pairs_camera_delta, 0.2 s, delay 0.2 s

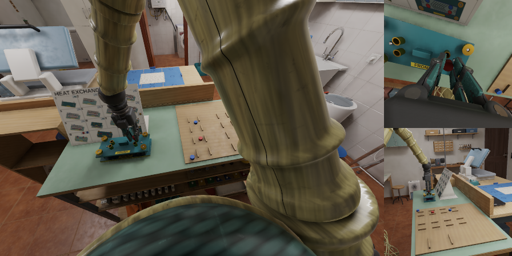R -290 36 638, 2 71 71, 99 -11 9, 20. Base. Head -19 46. Camera 598, 0 -70 -71

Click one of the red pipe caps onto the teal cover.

position x=-7 y=+6 z=+6 rotation rx=+0.0 ry=-0.5 rz=+0.3 grip=-10 | base forward=+0 left=+0 turn_left=+0.0
